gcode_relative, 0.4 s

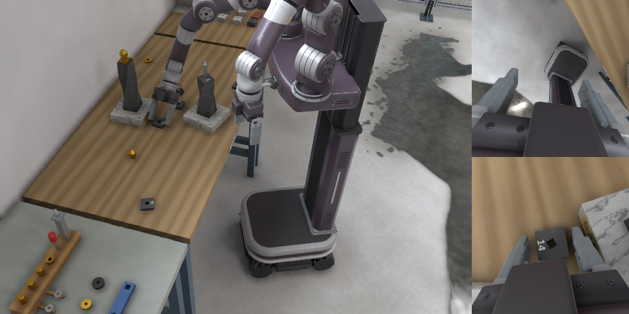R 578 -78 25, 36 56 -75, 85 -53 1, 65. L 302 358 322, 1 0 -100, 29 -96 0, 94. Base. Camera 496 1361 1224, -11 -70 -71, -99 14 2

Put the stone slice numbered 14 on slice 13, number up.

T1 G91 G1 X1.3 Y2.6 Z-4.3 A0.4 B-0.2 C-0.4 S64.5
